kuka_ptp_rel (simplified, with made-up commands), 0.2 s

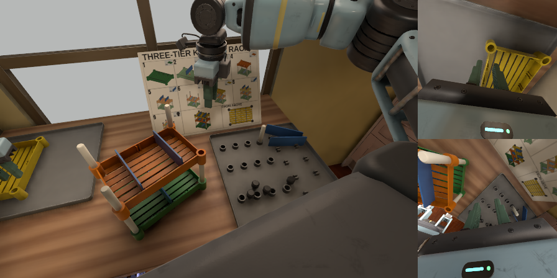R joints 121 37 -106 86 106 -88 0, 521 -225 240, 1 0 -100, 73 -68 1, 32. L joints 95 28 -94 37 -88 81 0, 630 362 76, 1 0 -100, 15 99 0, 24. Torso joints 503. Base. Camera 106 -33 545, 64 -29 -71, -41 -91 0

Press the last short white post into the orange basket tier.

R: PTP_REL {A1 -1.59, A2 6.35, A3 -0.44, A4 2.79, A5 -2.69, A6 0.86, A7 -3.29}
L: PTP_REL {A1 0.06, A2 0.02, A3 -0.01, A4 0.09, A5 -0.01, A6 0.02, A7 0.06}
